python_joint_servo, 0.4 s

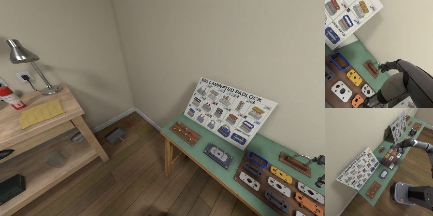R joints 158 98 43 113 -114 -84 40, 440 -413 196, 0 0 -100, 90 -43 0, 81, tips 13 -11 103, 20 89 104, 5 90 105, -8 34 56. Torso joints 765. Base. Head 20 40. Camera 130 26 597, 72 26 -65, 34 -94 0
arm.servo_j([2.763, 1.716, 0.753, 1.965, -1.986, -1.472, 0.696])
arm.gripper.move(0.081)
arm.move_thumb(0.013, -0.011, 0.103)
arm.move_index(0.020, 0.089, 0.104)
arm.move_middle(0.005, 0.090, 0.105)
arm.move_ring(-0.008, 0.034, 0.056)
torso.move(0.765)
base.move(0.000, 0.000, 0.000)
head.move(0.349, 0.706)

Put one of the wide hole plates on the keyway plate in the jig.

arm.servo_j([2.803, 1.730, 0.715, 1.968, -1.998, -1.477, 0.691])
arm.move_thumb(0.013, -0.010, 0.103)
arm.move_ring(-0.008, 0.033, 0.056)
torso.move(0.753)
